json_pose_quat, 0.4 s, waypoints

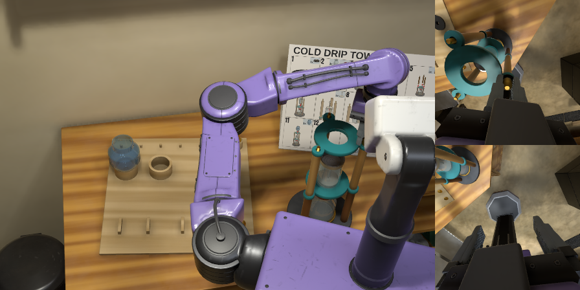R 342 -109 409, 0 0 -100, 0 -100 0, 94. L 507 32 329, 0 0 -100, -5 -100 0, 18. Base. Camera -529 100 1377, 65 17 -74, 28 -96 2
{"right": {"position": [0.342, -0.109, 0.409], "rotation": [0.000, -1.000, 0.001, 0.000], "gripper": 0.094}, "left": {"position": [0.507, 0.032, 0.329], "rotation": [0.001, -1.000, 0.025, 0.001], "gripper": 0.018}, "base": [0.000, 0.000, 0.000]}

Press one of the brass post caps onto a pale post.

{"left": {"position": [0.507, 0.032, 0.318], "rotation": [-0.001, -1.000, 0.019, -0.002], "gripper": 0.008}}
